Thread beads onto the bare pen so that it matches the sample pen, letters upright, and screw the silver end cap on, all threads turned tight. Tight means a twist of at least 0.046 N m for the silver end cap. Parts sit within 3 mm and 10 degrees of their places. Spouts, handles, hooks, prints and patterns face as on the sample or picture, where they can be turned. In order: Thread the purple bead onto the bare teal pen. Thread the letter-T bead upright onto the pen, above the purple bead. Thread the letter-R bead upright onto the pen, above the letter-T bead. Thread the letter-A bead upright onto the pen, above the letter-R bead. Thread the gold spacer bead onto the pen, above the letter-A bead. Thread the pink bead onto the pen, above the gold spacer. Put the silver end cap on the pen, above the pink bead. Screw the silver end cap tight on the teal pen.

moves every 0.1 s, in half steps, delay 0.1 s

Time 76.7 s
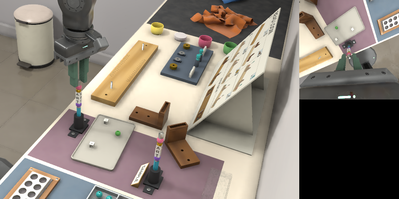C538 R470647455500600500441500420020e400535483

R498500499500392500500
R497500501500394500500
R497498501500394500500
R498498499500394500500
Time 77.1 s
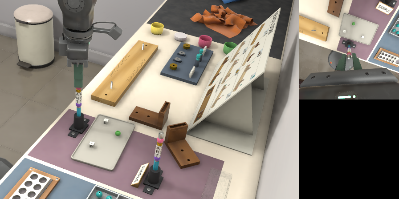C538 R470648455500600500509500400020e400535483

R498498499500394500500
R498500499498392499500
R497500501498392499500
R497498501500394500500
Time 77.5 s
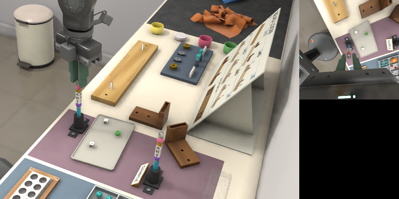C538 R470647455500600500579500439020e400535483

R498498499500394500500
R500498500500392500500
R499498502500392500500
R497500501500394500500
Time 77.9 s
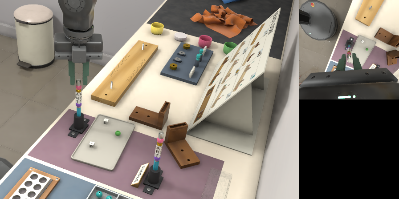C538 R470647455500600500596500526020e400535483

R498500499500394500500
R498498499500402500500
R497498501500418500500
R497498501500446500500
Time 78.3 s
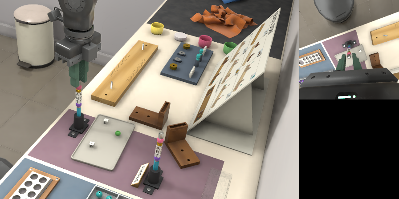C538 R470647455500600500551500586020e400535483

R498498499500476500500
hold
hold
R497500501501502498493
